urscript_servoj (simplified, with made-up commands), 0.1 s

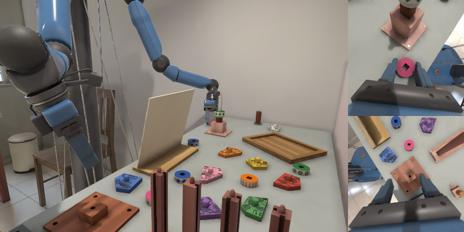R joints 43 24 75 21 -105 78, 483 -479 156, 16 33 -93, 90 -44 0, 70. L joints 36 16 59 34 -83 71, 478 354 22, 24 -52 -82, -91 -42 0, 46. Torso joints 803. Base. Camera 854 -765 346, -47 85 -24, 88 48 0
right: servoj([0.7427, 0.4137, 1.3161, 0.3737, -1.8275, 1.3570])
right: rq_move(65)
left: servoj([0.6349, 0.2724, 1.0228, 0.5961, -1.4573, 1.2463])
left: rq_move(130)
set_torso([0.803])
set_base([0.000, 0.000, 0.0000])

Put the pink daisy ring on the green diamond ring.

left: servoj([0.6359, 0.2611, 1.0589, 0.5944, -1.4782, 1.2596])
left: rq_move(157)
